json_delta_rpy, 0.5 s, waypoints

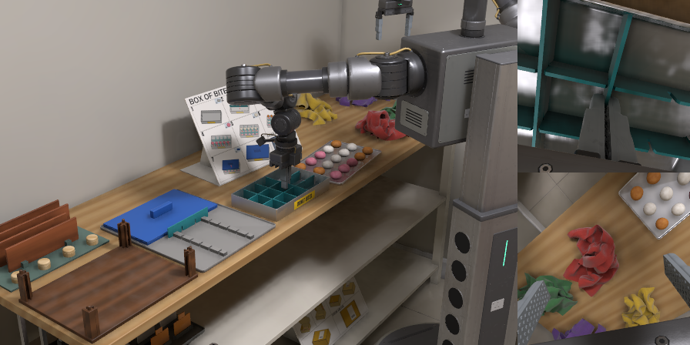R 569 -129 411, 0 0 -100, 0 100 0, 110. L 376 394 35, 0 0 -100, 44 -90 0, 2. Camera -1438 1388 991, 82 -41 -41, -45 -89 -1

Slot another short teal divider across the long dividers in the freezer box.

{"right": {"position": {"x": -0.2, "y": 0.1, "z": 0.1}, "rotation": {"roll": 0.0, "pitch": 0.0, "yaw": -0.1}}, "left": {"position": {"x": 0.1, "y": 0.3, "z": -2.2}, "grip": 0.18}}
